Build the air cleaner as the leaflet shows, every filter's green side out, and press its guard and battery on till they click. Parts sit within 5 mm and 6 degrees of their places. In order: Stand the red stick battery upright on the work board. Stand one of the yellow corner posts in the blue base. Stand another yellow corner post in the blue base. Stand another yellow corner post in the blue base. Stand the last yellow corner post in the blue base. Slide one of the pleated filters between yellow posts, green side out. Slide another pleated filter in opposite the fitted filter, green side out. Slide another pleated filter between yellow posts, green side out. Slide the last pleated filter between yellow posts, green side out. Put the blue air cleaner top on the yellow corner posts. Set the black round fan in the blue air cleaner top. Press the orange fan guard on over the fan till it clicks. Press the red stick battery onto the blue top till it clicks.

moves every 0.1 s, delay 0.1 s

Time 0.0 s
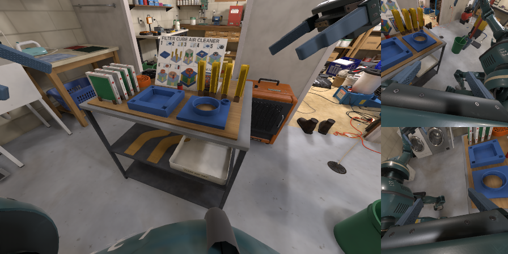C540 R543517324423563502515516598110e617527272 L428523310583552521525499403110e368556257 E509540

hold
R500498500 L500498500
R500494500e500494500 L500494500e500494500
R500487500e500487500 L500487500e500487500
R500481500e500481500 L500481500e500481500
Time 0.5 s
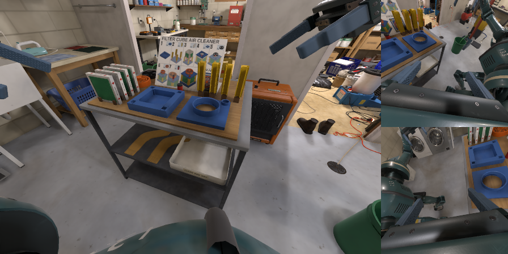C540 R543517324423563502515516598110e617528272 L428523310583552521525499403110e368557257 E509541

R500477500e499478501 L500477500e500477500
R500474500e499476501 L500474500e499474501
R500476500e499477501 L500476500e500477501
R500478500e500478500 L500478500e500478500
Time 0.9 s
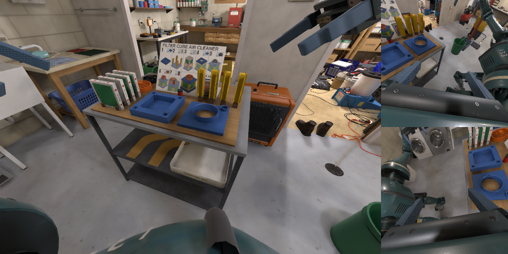C540 R543515324422563502515516598110e616528272 L428522310583552521525499403110e368556257 E509540

R500479500e500478500 L500479500e500478500
R500481500e500480500 L500480500e500480500
R500480500e500480500 L500480500e500481500
R500479500e500480500 L500480500e500480500
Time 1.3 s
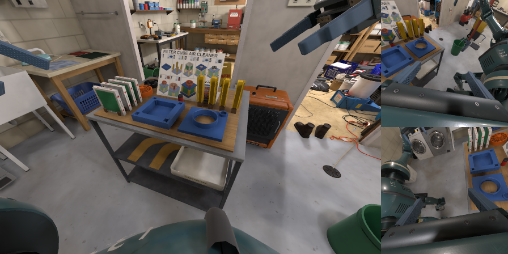C540 R543515324423563502515516598110e616527272 L428522310583552521525499403110e368556258 E509540

R500479500e500480500 L500480500e500480500
R500481500e500480500 L500480500e500480500
R500482500e501481500 L500481500e500481500
R500479500e500479500 L500479500e500479500
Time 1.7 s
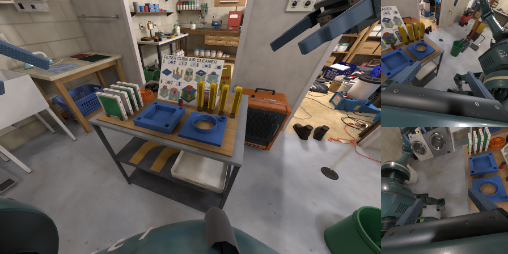C540 R543515324423563502515516598110e616527272 L428521310583552521525499403110e368556258 E509540

R500479500e500479500 L500480500e500480500
R500481500e501480500 L500481500e500481500
R500485500e502482498 L500485500e501484499
R500491500e502487498 L500490500e501490499
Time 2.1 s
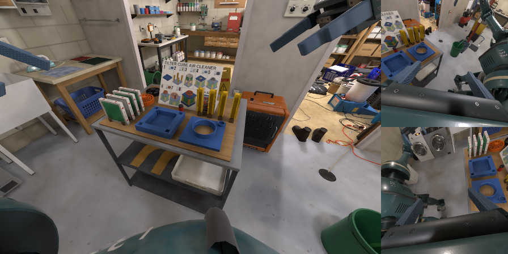C540 R543516324423563502515516598110e616528272 L428522310583552521525499403110e368556257 E509540

R500497500
hold
hold
hold
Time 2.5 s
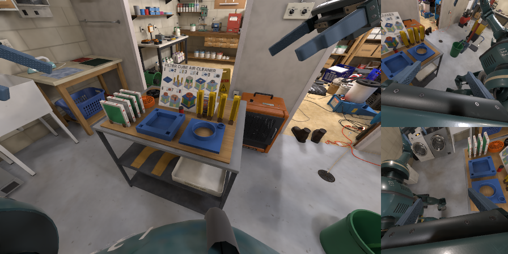C540 R543517324423563502515516598110e617527271 L428524310583552521525499403110e369557257 E509540

hold
hold
B501502500
B503506499
B505509498
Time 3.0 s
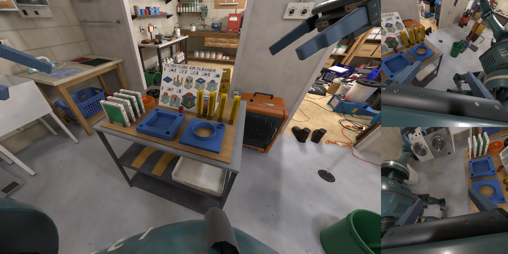C540 R543517324423563502515516598110e617527272 L428523310583552521525499403110e368556257 E509540

B507513498
B509516498
B511519497
B513522496
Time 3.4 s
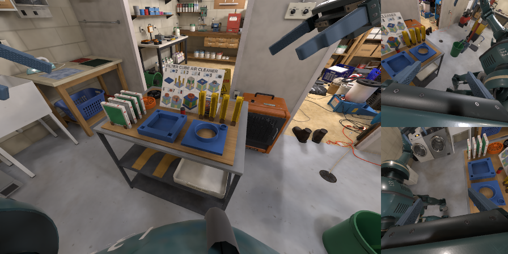C540 R543517324422563502515516598110e617527272 L428523310583552521525499403110e368556257 E509540

B515525496
B516527496
B517530496
B518532495
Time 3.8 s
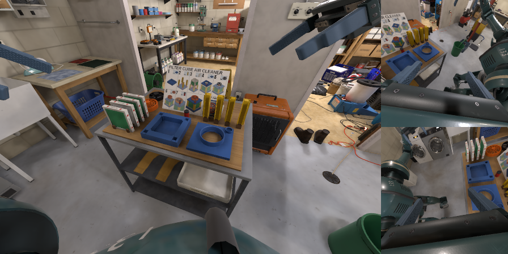C540 R543517324423563502515516598110e617527271 L428523310583552521525499403110e369556257 E509540

B519534494
B520535494
B521537494
B522538494
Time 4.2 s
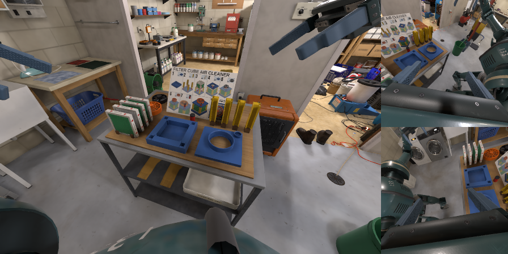C540 R543517324423563502515516598110e617527272 L428523310583552521525499403110e368556257 E509540

B523539494
B523539494
B523539494
B522539494
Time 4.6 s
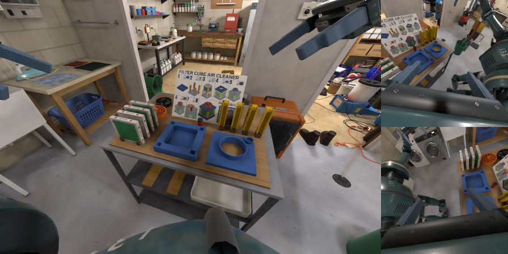C540 R543517324423563502515516598110e617527271 L428523310583552521525499403110e369556257 E509540

B522539494
B522538494
B522537494
B521536494
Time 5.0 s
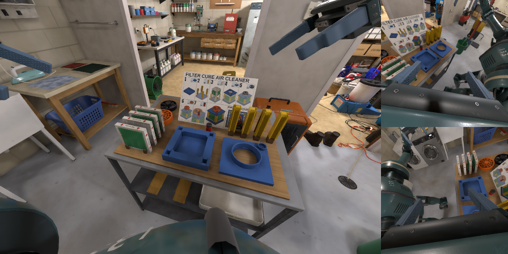C540 R543517324423563502515516598110e617527272 L428523310583552521525499403110e369556257 E509540

B519534494
B518532495
B517530496
B516527496
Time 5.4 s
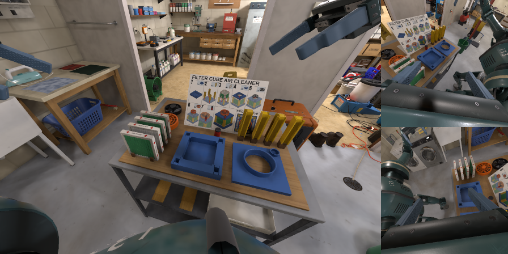C540 R543517324423563502515516598110e617527272 L428523310583552521525499403110e369556257 E509540

B514525496
B512522496
B511519497
B509516497
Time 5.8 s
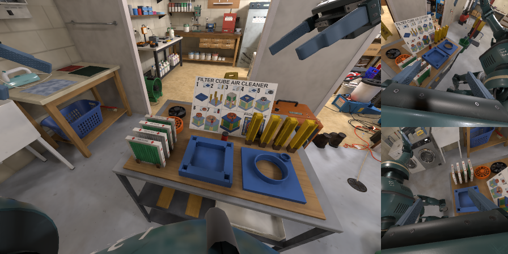C540 R543517324423563502515516598110e617527271 L428523310583552521525499403110e369556257 E509540

B507512498
B505509499
B503506499
hold
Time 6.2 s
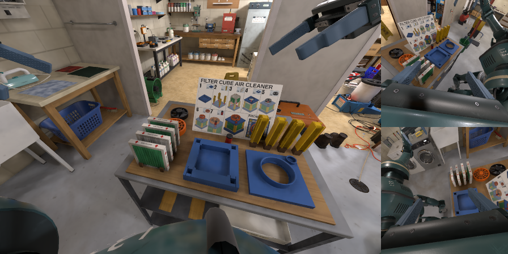C540 R543517324423563502515516598110e617527271 L428523310583552521525499403110e369556257 E509540

hold
hold
hold
hold
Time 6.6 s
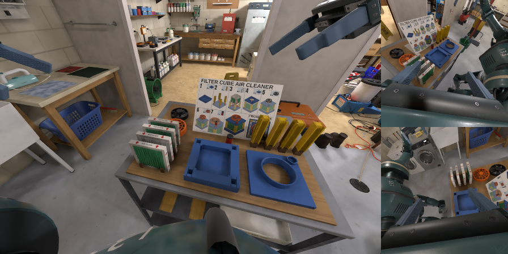C540 R543517324423563502515516598110e617527272 L428523310583552521525499403110e368556257 E509540

E498500
E484501
E463502
E449503
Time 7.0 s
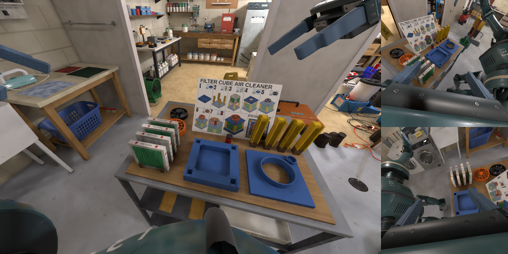C540 R542517325423563500514516598110e616527273 L427523309583552522526499404110e368556255 E509541

E455503
hold
hold
hold
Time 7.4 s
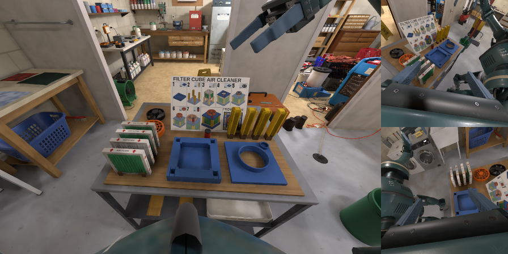C541 R524517331424563486496516599110e606527294 L414523294577552537544499410110e366556231 E498541

hold
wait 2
R500502501
R499510505500503500500
R498520510501506499500
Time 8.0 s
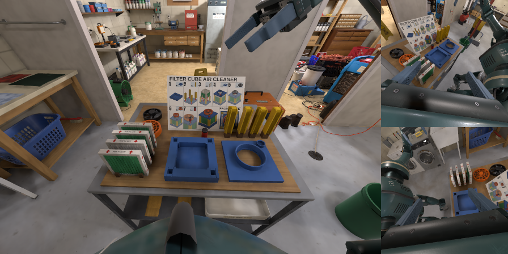C541 R522517332424563485494516599110e605527296 L413523293577552538545499411110e366556229 E497541

R497533517501510498500
R496543522501514498460
R496547524502517497460
R497545523502518497460
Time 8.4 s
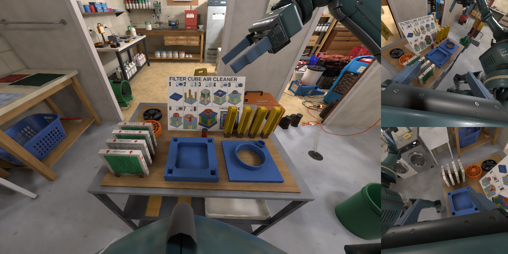C541 R521530338424565497509515599110e609532294 L413523293577552538545499411110e366556229 E497541

R497542522501519497460
R498540521501519497460
R498538521501518496500
R498537520501518496500e500502500
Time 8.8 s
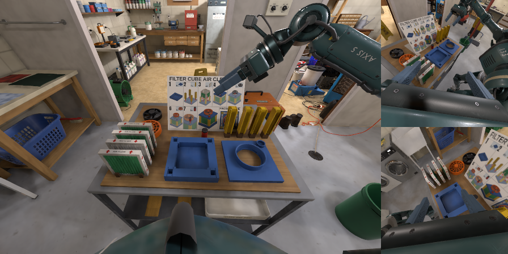C541 R520549348429568519536512593074e612538291 L413523293577552538545499411110e366556229 E497541

R498537519501518497500e499501501
R500536519501518497500
R500537519500518496500
R499537519499519496500
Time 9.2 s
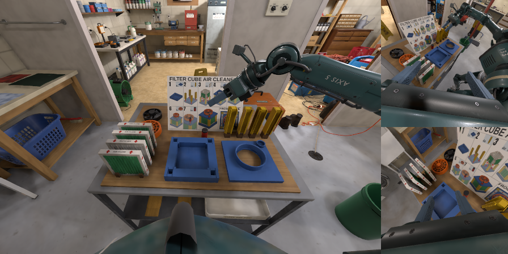C541 R519565356440571537559508580052e611539292 L413523293577552538545499411110e366556229 E497541

R499537519499519497500
R500537519500519497500
R501539519500518496500
R500540520499518496500
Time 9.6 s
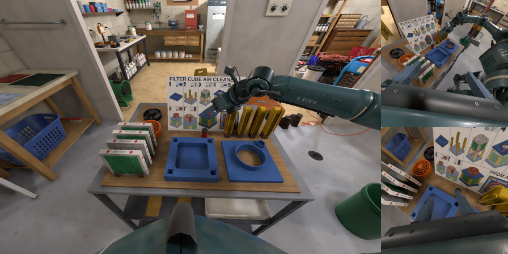C541 R519581364456575550579505561052e607543296 L413523293577552538545499411110e366556229 E497541

R500542520498519497500
R500544520498519497500e476515515
R499543519499516497500
R499538517499513498500
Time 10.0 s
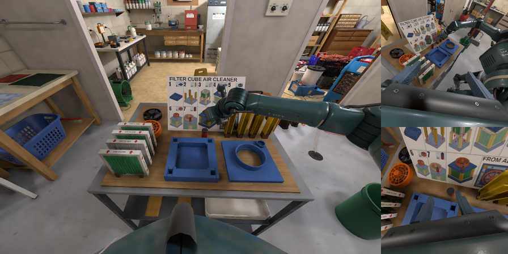C541 R519599373475578558593502538052e597549303 L413523293577552538545499411110e366556229 E497541

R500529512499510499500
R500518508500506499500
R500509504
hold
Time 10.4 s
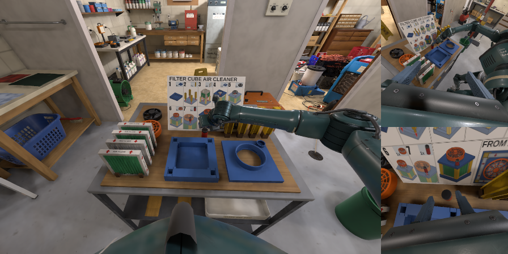C541 R518612378485579560597500524052e589555306 L413523293577552538545499411110e366556229 E497541

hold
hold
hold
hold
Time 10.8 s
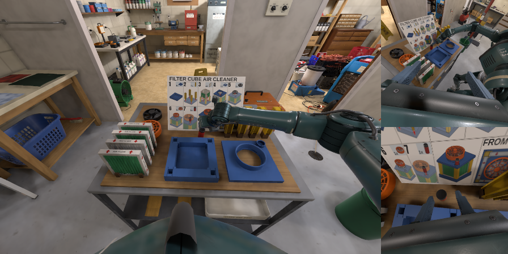C541 R518613378486579560597500524052e589556306 L413523293577552538545499411110e366556229 E497541

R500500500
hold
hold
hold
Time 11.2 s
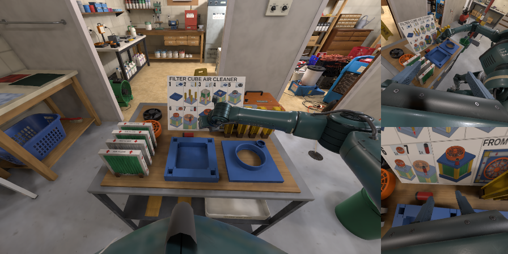C541 R518613378486579560597500524052e589556306 L413523293577552538545499411110e366556229 E497541

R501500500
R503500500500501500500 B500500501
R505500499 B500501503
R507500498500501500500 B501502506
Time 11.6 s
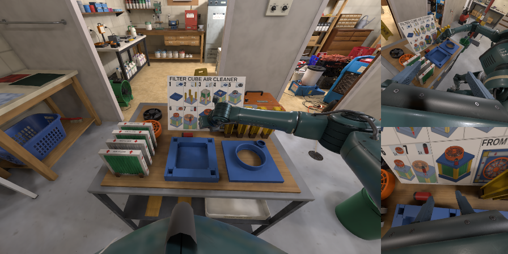C541 R519613378486579560597500523052e590556306 L413523293577552538545499411110e366556229 E497541

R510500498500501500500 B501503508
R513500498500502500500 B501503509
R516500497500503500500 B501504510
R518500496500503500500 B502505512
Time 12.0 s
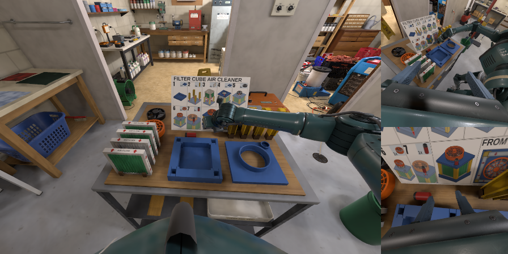C541 R524613377488579560598500520052e593555304 L413523293577552538545499411110e366556230 E497541

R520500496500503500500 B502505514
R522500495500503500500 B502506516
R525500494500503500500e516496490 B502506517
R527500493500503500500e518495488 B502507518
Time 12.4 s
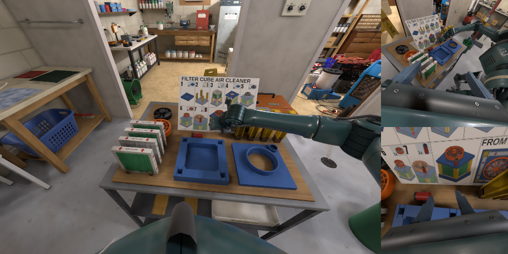C541 R533613375490579561599500516052e600555300 L413523293577552538545499411110e366556230 E497541

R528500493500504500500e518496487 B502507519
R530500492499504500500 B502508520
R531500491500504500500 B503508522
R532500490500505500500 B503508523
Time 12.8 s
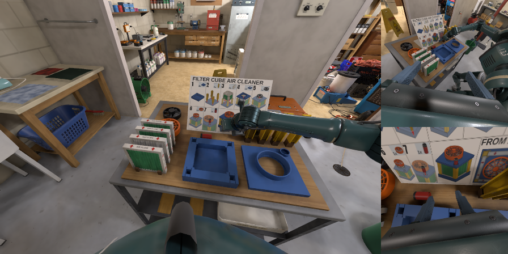C541 R546613372493579561599500511052e608553294 L413523293577552538545499411110e366556230 E497541

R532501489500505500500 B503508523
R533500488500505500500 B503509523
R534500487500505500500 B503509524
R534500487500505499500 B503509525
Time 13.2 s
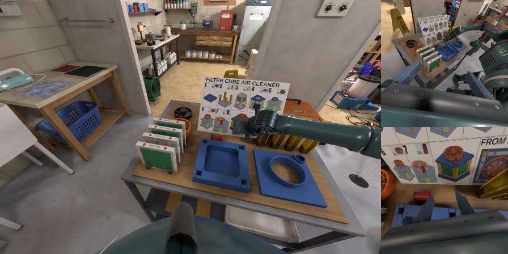C541 R560613367498579562600500503052e616553285 L413523293577552538545499411110e366556230 E497541

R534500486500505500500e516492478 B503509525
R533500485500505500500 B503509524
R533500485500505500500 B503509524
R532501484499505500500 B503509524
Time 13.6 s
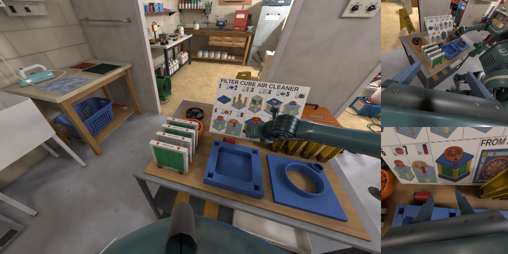C541 R576613360503579562600500495052e624550273 L413523293577552538545499411110e366556229 E497541

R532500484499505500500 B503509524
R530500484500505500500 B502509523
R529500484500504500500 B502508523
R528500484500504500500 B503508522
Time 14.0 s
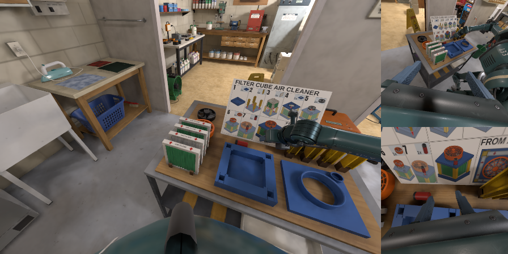C541 R588613354507579561599500488052e629548264 L413523293577552538545499411110e366556230 E497541

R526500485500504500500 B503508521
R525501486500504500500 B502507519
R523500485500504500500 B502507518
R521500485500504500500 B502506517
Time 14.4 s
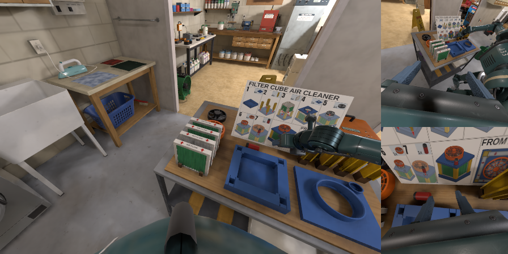C541 R599613347510579561598500483052e632546254 L413523293577552538545499411110e366556230 E497541

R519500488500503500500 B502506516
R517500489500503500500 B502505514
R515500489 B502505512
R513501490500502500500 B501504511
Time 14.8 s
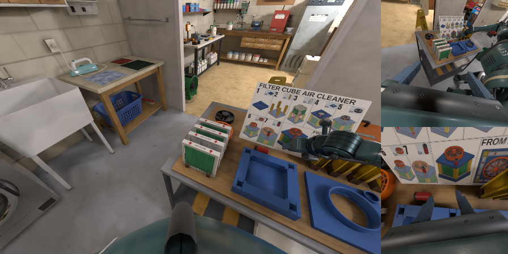C541 R607613342513579560598500478052e634544247 L413523293577552538545499411110e366556230 E497541

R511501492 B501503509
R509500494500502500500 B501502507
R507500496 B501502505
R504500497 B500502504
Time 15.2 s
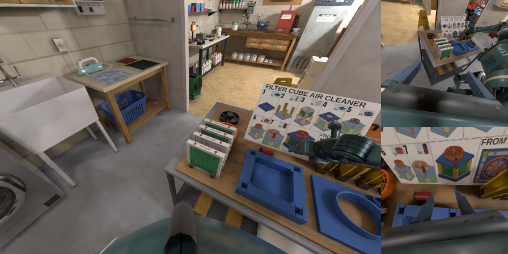C541 R611613339515579560597500476052e634543242 L413523293577552538545499411110e366556229 E497541

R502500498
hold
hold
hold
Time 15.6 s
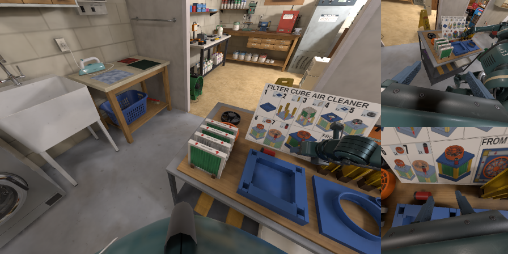C541 R612613338515579560597500476052e634542242 L413523293577552538545499411110e366556229 E497541

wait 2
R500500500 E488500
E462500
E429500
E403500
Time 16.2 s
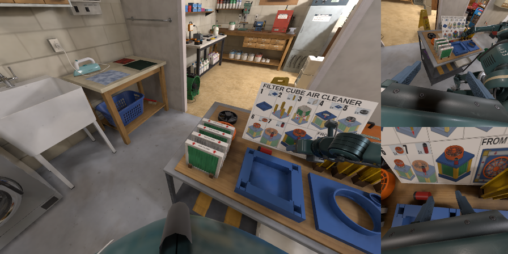C541 R607613344512579560598500480052e633542248 L410523289575552542549499413110e366556223 E494541

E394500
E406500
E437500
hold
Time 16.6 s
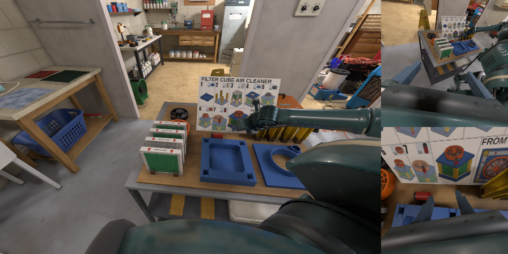C541 R552613377487579560598500521052e614542300 L394523248552552568580499440110e380556169 E471541

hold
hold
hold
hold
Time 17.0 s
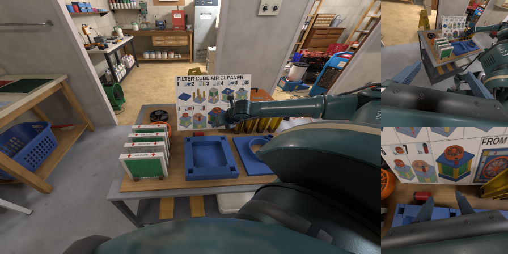C541 R534613382480579558595500532052e605542313 L392523236544552574586499450110e387556156 E464541

hold
R496500500498497499500
R492499500495494498500
R488498500492491497500
R486498499489488496492
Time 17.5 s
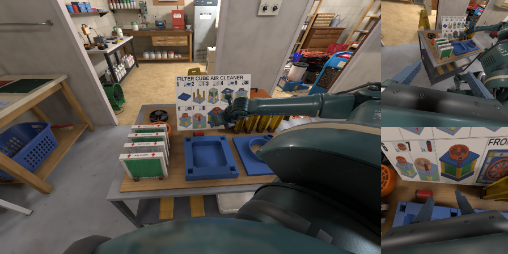C541 R532613382478582553593500538052e604543314 L392523236544552574586499450110e387556156 E464541

R485498499488487495500
R486498499489487495500
R487499498489486494500
R488499498489486493500
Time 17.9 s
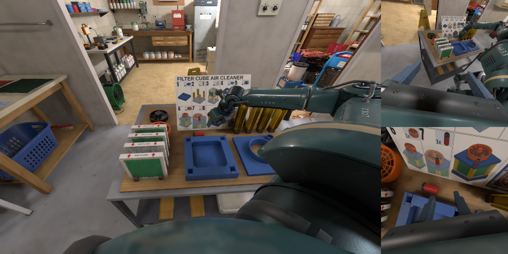C541 R526612382476591534584501554044e600544320 L392523236544552574586499450110e387556156 E464541

R489499499490486493500
R490499499490486492500
R491499499490486492500
R491499499491487491500
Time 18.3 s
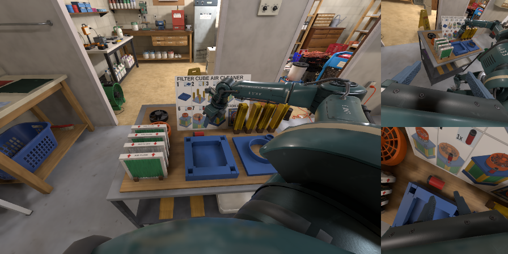C541 R522612381482597515571502570044e592546327 L392523236543552574586499450110e387556156 E464541

R491500499492487491500
R491500499492486491500
R492500500492486490500
R493500500493487490500
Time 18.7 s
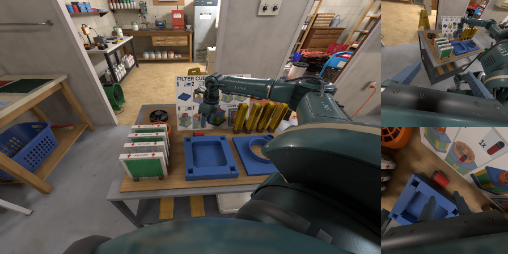C541 R518611381494600500556504583044e582547334 L392523236543552574586499450110e387556156 E464541

R493501500494487489500
R493502500494486489500
R492502501495486489500
R493503501496487489500e470497510
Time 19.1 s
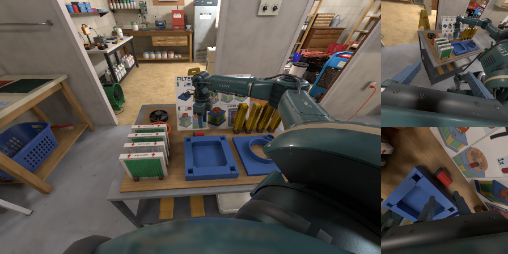C541 R515612381511599491538505592044e569548340 L392523236543552574586499450110e387556156 E464541

R493503501496487488500
R493503502496486488500
R493505502497486488500
R493506503498486488500
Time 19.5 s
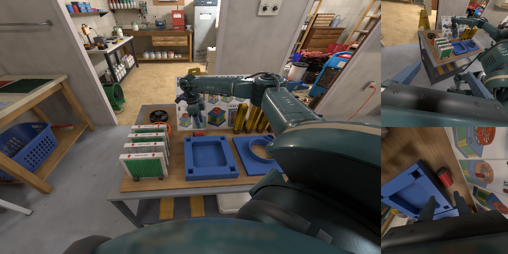C541 R512614382530595489520505598044e556548343 L392523236543552574586499450110e387556156 E464541

R494507503498487488500
R494509503498487488500
R495510503499487489500
R496510502500489490500
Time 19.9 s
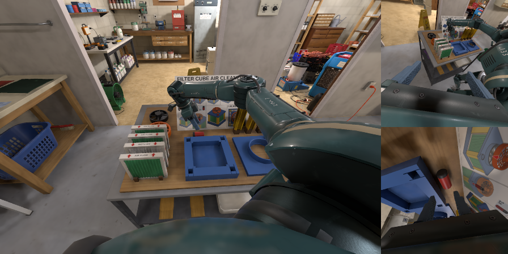C541 R509617383548587494501506600044e544550344 L392523236544552574586499450110e387556156 E464541

R498508501501492493500
R499506501500495496500
R500504501500497498500
hold
